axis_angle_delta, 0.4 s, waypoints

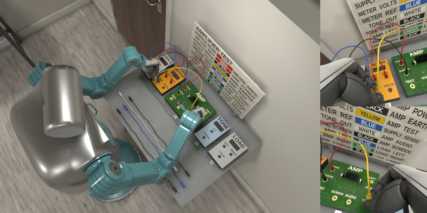R 518 -174 176, -12 37 -92, 95 -23 -22, 1, tips 16 35 124, 16 57 126, 6 44 64. L 495 100 176, -10 -37 -92, -94 -28 21, 0, tips 15 -36 124, 16 -58 126, 7 -45 64. Base. Camera 156 -425 1348, 21 30 -93, 81 -58 0

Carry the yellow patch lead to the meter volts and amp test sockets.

right position: 1.2 10.2 -1.0; rotation: 0.80 -0.43 0.42 11.8; gripper: 0.0; thumb: 0.1 1.1 -0.3; index: 0.2 -1.1 -0.3; middle: 0.0 0.1 -0.1
left position: 2.7 -1.3 -1.0; rotation: -0.79 -0.46 -0.41 11.4; gripper: 0.0; thumb: 0.1 -0.9 -0.2; index: 0.1 1.0 -0.3; middle: 0.0 0.0 0.0
base: 0.0 0.0 0.0
